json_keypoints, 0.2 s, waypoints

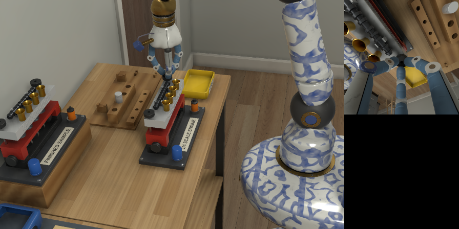R 461 -57 159, 0 0 -100, 43 -90 0, 12, tips 0 -15 147, 11 8 146, -12 6 146. Base. Camera 105 1057 872, 24 -77 -60, -96 -26 -5
{"arm": {"points": [460.2, -56.5, 278.5, 453.7, -42.2, 158.5, 467.5, -70.9, 158.6], "thumb": [0.0, -14.5, 146.7], "index": [11.4, 7.6, 146.4], "middle": [-12.3, 5.8, 146.4]}, "base": [0.0, 0.0, 0.000]}

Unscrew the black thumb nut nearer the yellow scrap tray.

{"arm": {"points": [461.3, -55.2, 273.4, 446.5, -46.0, 153.3, 475.9, -65.8, 153.4], "thumb": [0.0, -15.1, 146.9], "index": [14.4, 7.6, 148.4], "middle": [-13.4, 9.4, 148.3]}, "base": [0.0, 0.1, 0.000]}
